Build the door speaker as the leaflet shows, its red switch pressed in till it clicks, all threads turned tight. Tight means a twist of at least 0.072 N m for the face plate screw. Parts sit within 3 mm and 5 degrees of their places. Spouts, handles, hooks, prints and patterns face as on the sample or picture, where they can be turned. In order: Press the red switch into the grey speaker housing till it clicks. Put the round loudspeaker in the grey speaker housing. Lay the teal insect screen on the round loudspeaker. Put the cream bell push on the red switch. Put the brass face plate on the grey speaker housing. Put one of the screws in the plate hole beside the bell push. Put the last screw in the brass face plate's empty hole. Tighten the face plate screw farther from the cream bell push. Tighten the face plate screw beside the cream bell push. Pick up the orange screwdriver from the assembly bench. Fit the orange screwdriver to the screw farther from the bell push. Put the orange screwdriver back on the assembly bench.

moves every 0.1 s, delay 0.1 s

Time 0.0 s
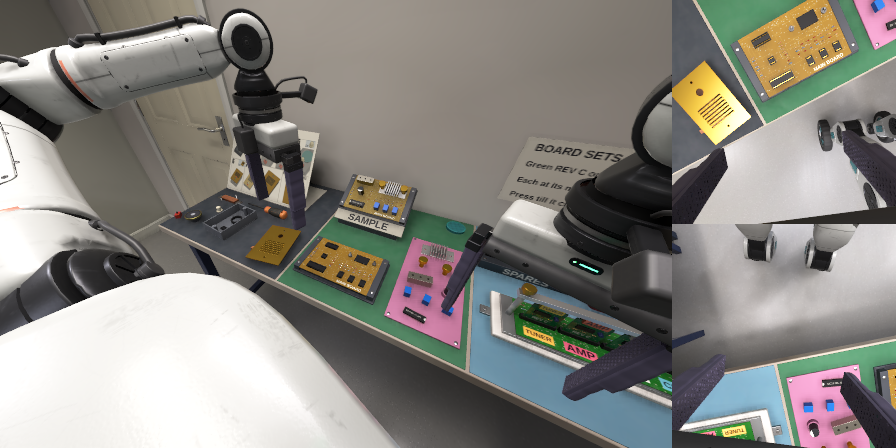C539 R558578283500600500433500574128e603520223 L477570345501600500567500426128e407518321

hold
B500500502
B500500506
B500500511
B500500517
B500500523
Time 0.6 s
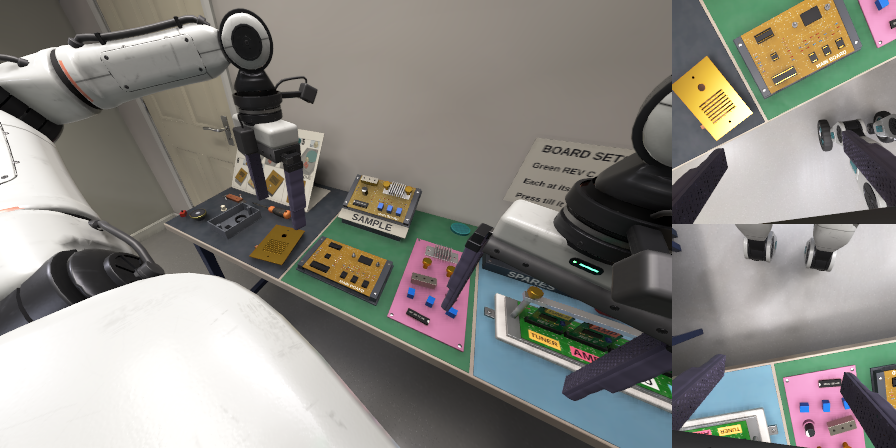C539 R558578283500600500433500574128e603520223 L477570345501600500567500426128e407518321

L499500500 B500500529
B500500534
B500500539
B500500544
R499500501 B500500549
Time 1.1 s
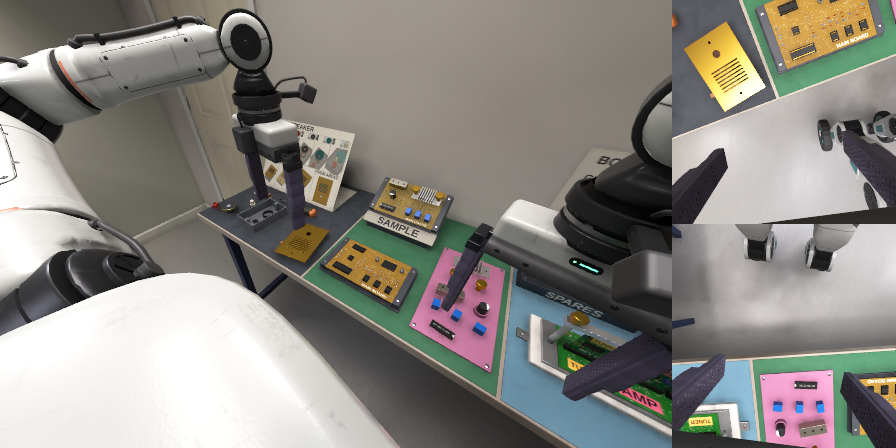C539 R558578283500600500433500574128e603520221 L477570345501600500567500426128e409518322

B500500553
L499500500 B500500558
B500500562
B500500566
B500500569
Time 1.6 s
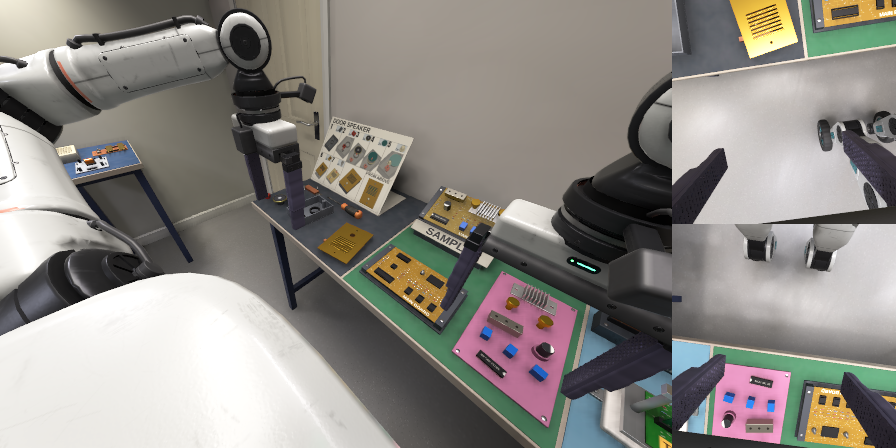C539 R558578283500600500433500574128e602520221 L477570345501600500567500426128e410518323

B500500572
B500500575
B500500578
L499500500 B500500580
B500500582
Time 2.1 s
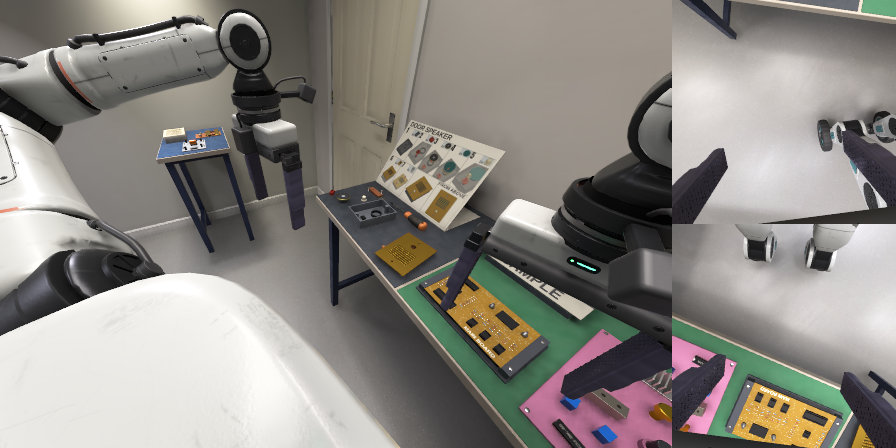C539 R558578283500600500433500574128e602520224 L477570345501600500567500426128e407519321

B500500584
B500500585
B500500585
B500500585
B500500585
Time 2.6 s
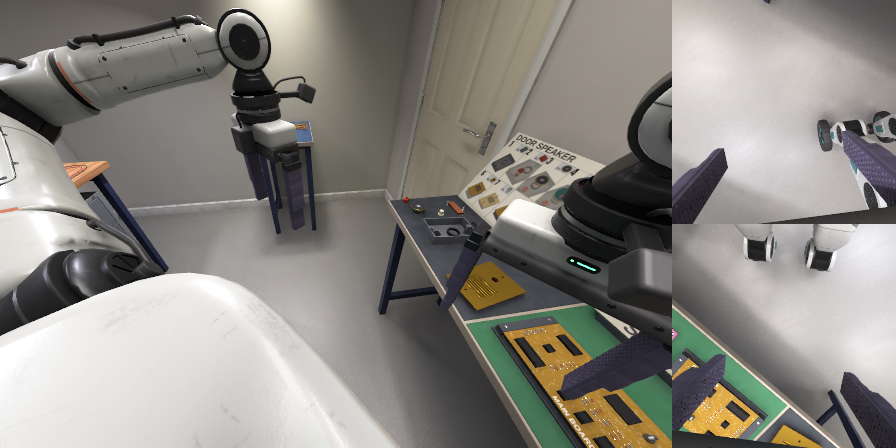C539 R558578283500600500433500574128e603520220 L477570345501600500567500426128e410519324

B500500584
B500500583
B500500582
B500500581
B500500579
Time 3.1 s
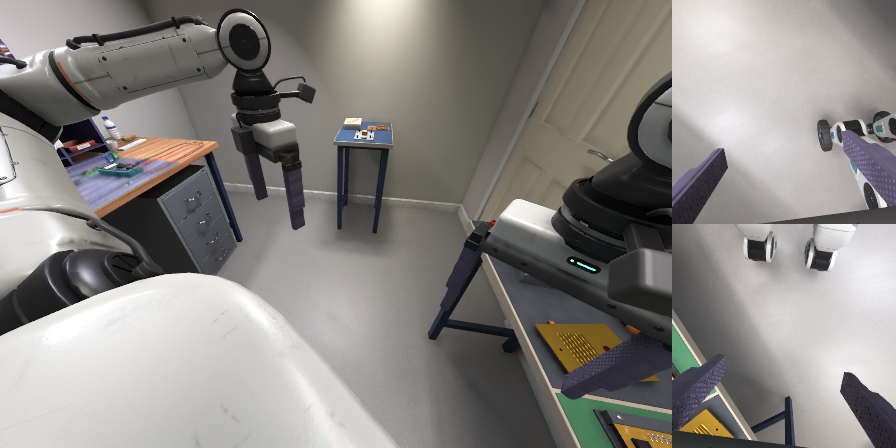C539 R558578283500600500433500574128e603520220 L477570345501600500567500426128e410519323

B500500576
B500500573
B500500570
B500500567
B500500563
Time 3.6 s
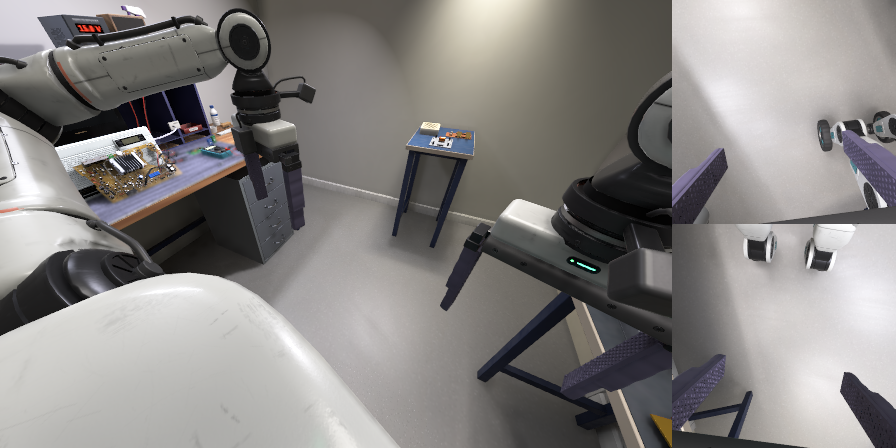C539 R558578283500600500433500574128e603520221 L477570345501600500567500426128e410519323

B500500559
B500500555
B500500550
L501500500 B500500545
B500500540
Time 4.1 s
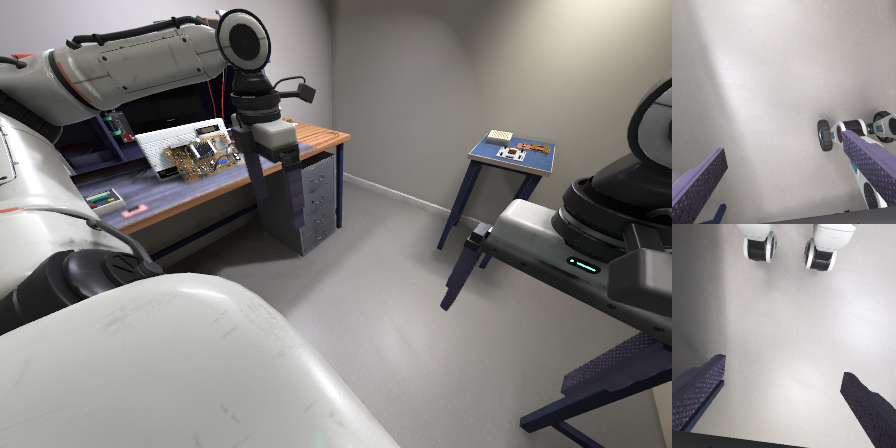C539 R558578283500600500433500574128e603520222 L477570345501600500567500426128e409519322

B500500536
B500500530
B500500524
R501500499 B500500519
B500500514
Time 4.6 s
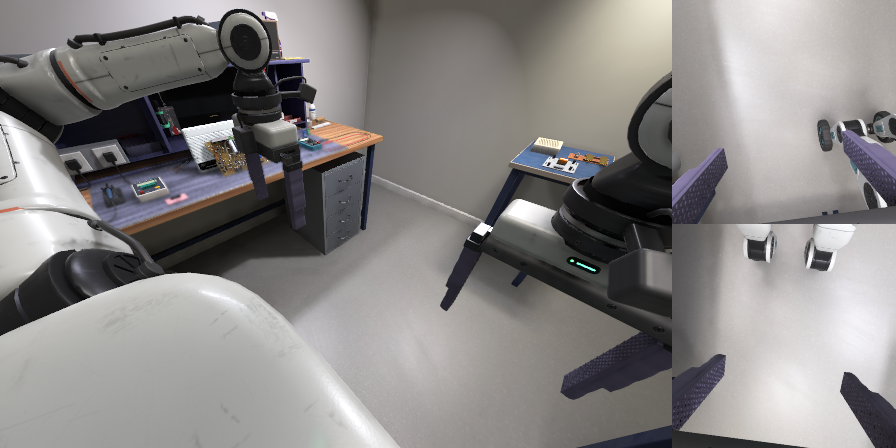C539 R558578283500600500433500574128e602520223 L477570345501600500567500426128e408518322

L501500500 B500500507
B501500501
B505500492
B513500482
B521500472
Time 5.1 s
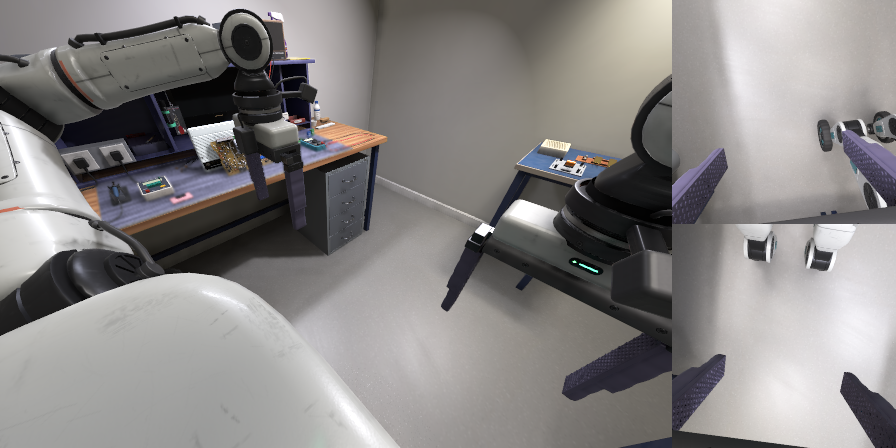C539 R558577283500600500433500574128e603520224 L477570345501600500567500426128e407518320

R502501501 L502501501 B528499462
B534498453
R501500499 L502500500 B540498444
B545498437
B549497432
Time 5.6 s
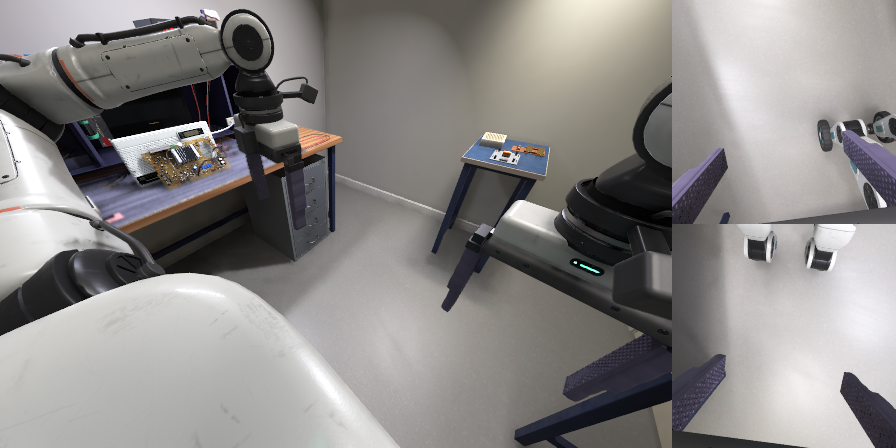C539 R558578283500600500433500574128e601520224 L478570345501600500567500426128e403518318

R501500500 B552496427
B555496423
B556496421
L501500500 B557496421
B556496422
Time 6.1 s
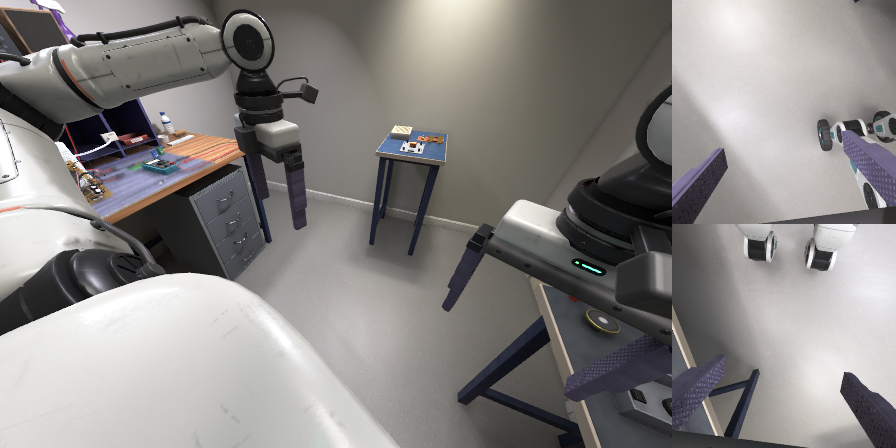C539 R558578283500600500433500574128e600520224 L477570345500600500567500426128e402518316

B554496425
B551496428
R500500499 B548497433
B544497439
B538498446
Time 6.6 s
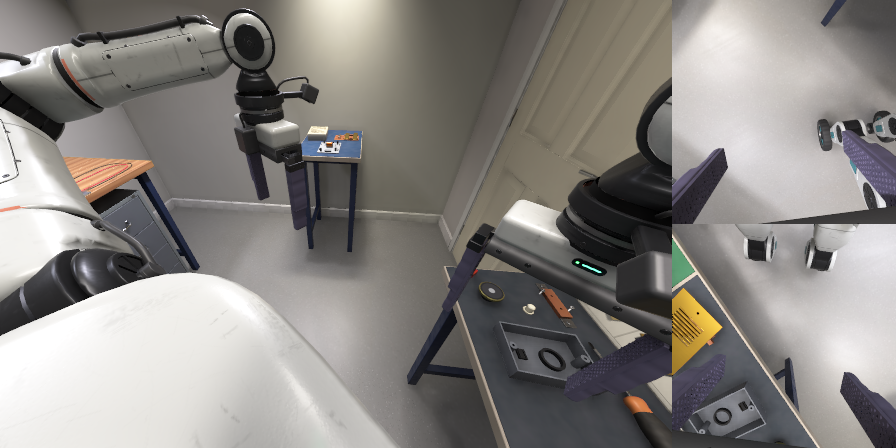C539 R558578283500600500433500574128e601520224 L477570345500600500567500426128e403518318

B532499455
L498499499 B526499464
R498500500 B519499474
B511500484
R498499500
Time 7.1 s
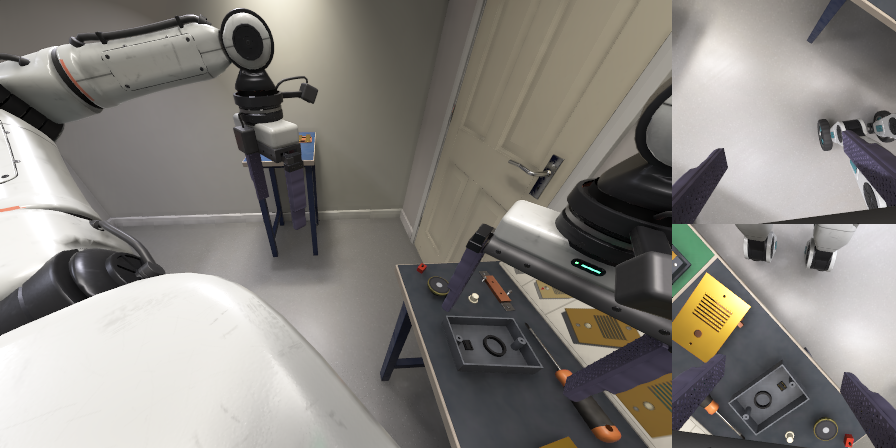C539 R558578283500600500433500574128e602520223 L477570345500600500567500426128e406518320

R498499500 L498500499 B500500499
B501500499
B503500497
B504500495
B504500494
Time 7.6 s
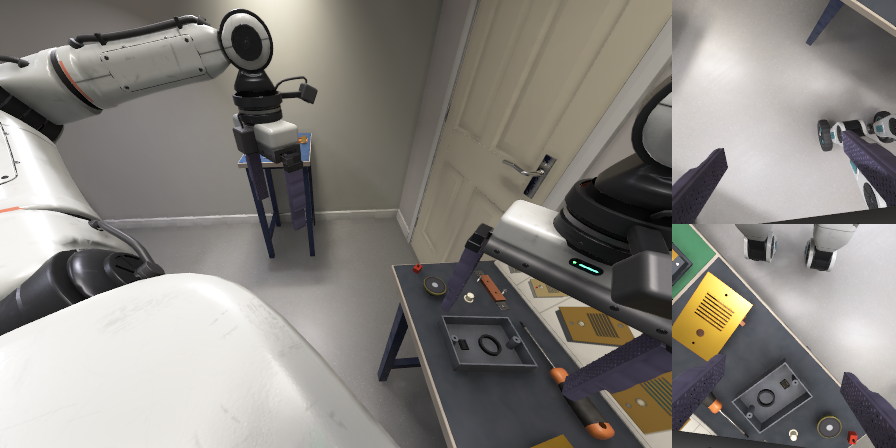C539 R558578283500600500433500574128e603520223 L477570345501600500567500426128e407518321

B505500493
B506500492
B507500491
B508500490
B508500489
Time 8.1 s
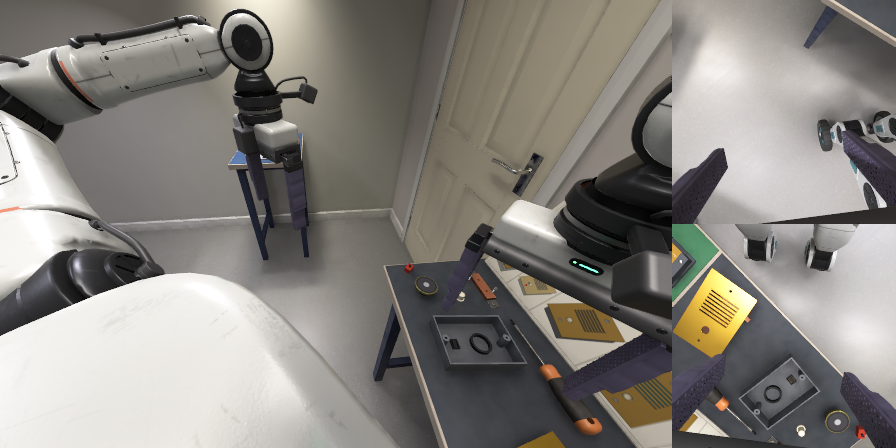C539 R558578283500600500433500574128e602520223 L477570345501600500567500426128e407518321

B508500488
B509500487
B510500486
B510500486
B510500486
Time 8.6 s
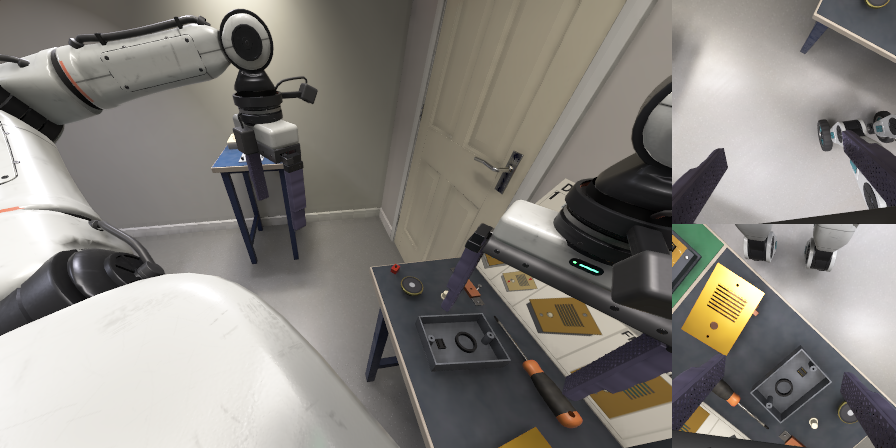C539 R558578283500600500433500574128e602520223 L477570345501600500567500426128e406518320

B510500486
B511500485
B511500485
B511500485
B510499485
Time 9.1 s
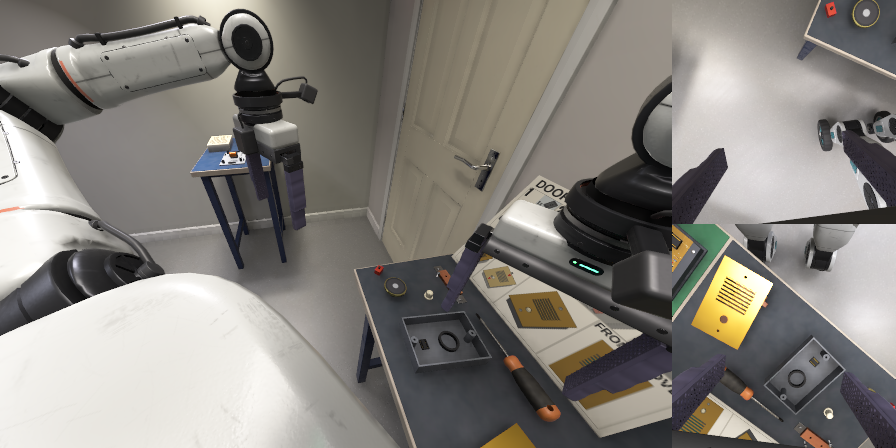C539 R558578283500600500433500574128e603520223 L477570345500600500567500426128e407518321

B510499485
B510500486
B510500487
B510500487
B509500487
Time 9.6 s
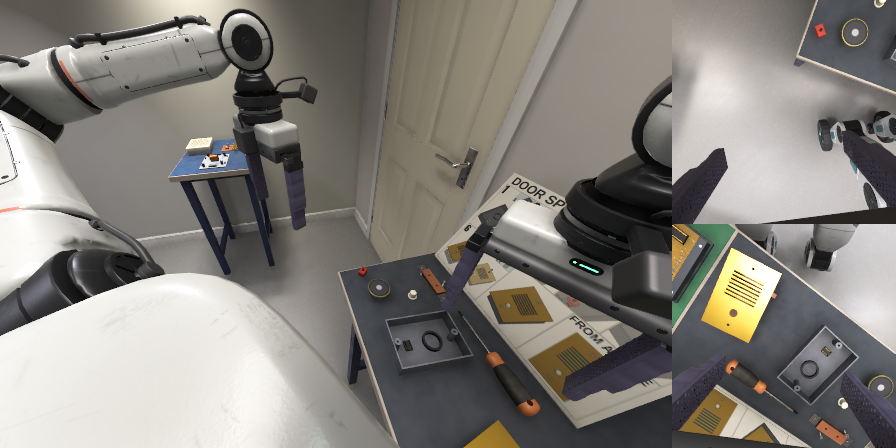C539 R558578283500600500433500574128e602520223 L477570345501600500567500426128e406518320

B508500488
B507500490
B507500491
B507500491
B506500492
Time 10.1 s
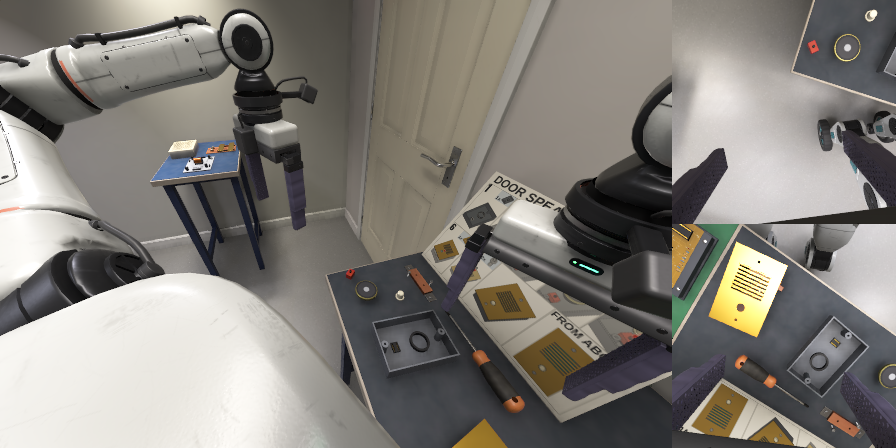C539 R558578283500600500433500574128e602520223 L477570345501600500567500426128e407518321

B504500493
B503500495
B503500496
hold
B501500499
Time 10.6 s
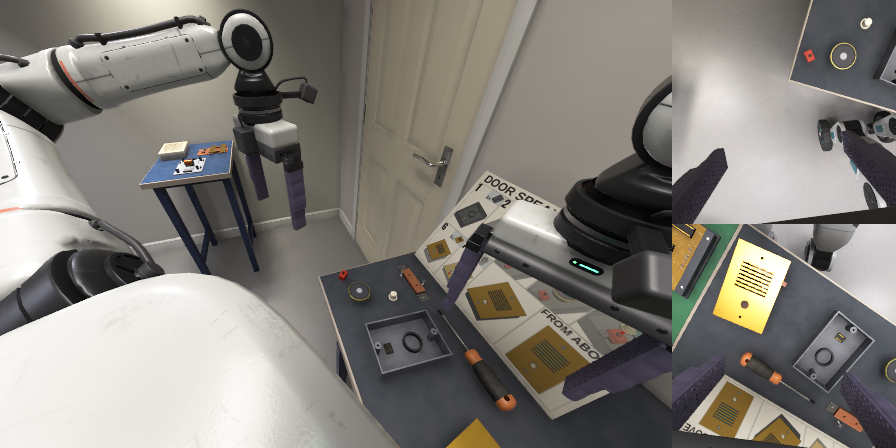C539 R558578283500600500433500574128e603520223 L477570345501600500567500426128e407518321

hold
hold
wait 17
L500501501
L500505502499502499500
L501510504499504498500
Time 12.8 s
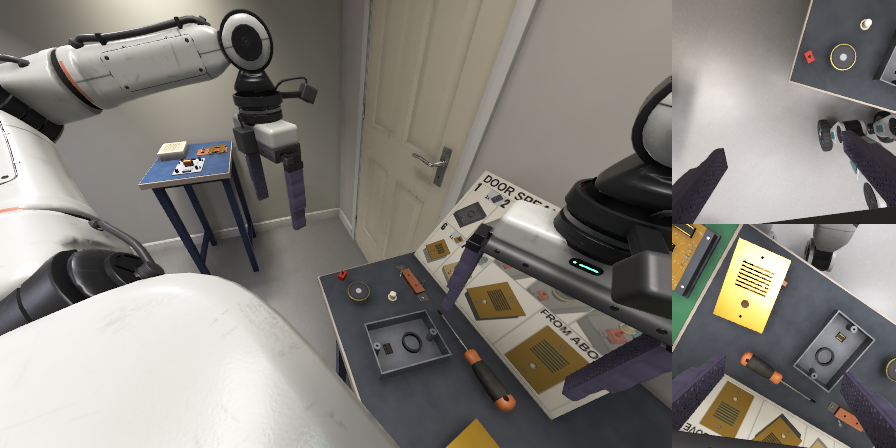C539 R558578283500600500433500574128e603520223 L477570345501600500567500426128e407518321

L502515507499506498500
L503519509498508497500e500519507
L506524509497511496500e500524508
L509529509498514496500e503527510
L512533508498516497500e507529513
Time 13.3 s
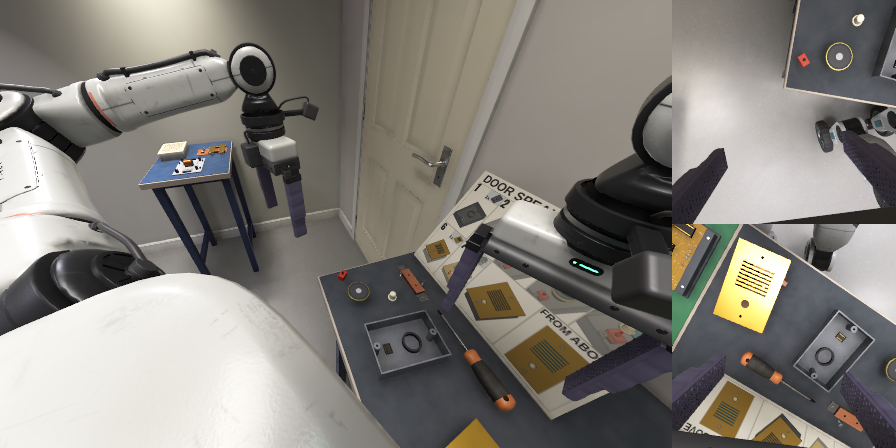C539 R558578283500600500433500574128e603520223 L479579349506600496557493418128e407527324

L516535506499518497500e510529515
L520537505500521497500e513528515
L524536503500523497500e516528515
L526536501501525499500e521526517
L528533500502526499500e525520517
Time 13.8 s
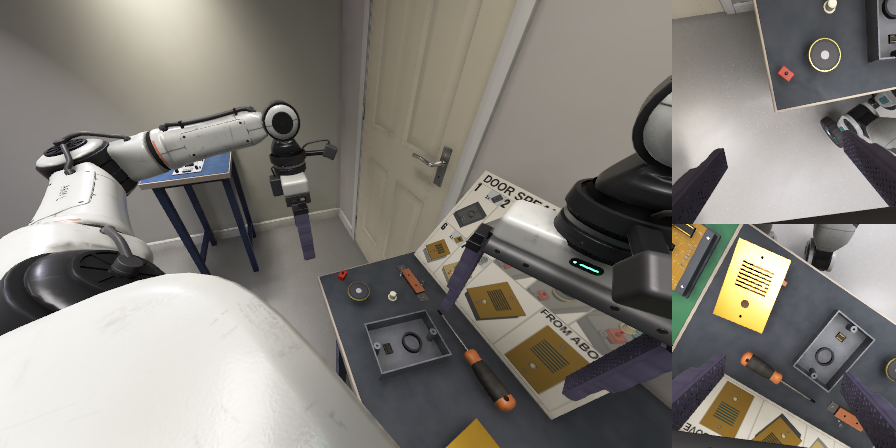C539 R558578283500600500433500574128e603520223 L489598352509599491522489403128e413543332

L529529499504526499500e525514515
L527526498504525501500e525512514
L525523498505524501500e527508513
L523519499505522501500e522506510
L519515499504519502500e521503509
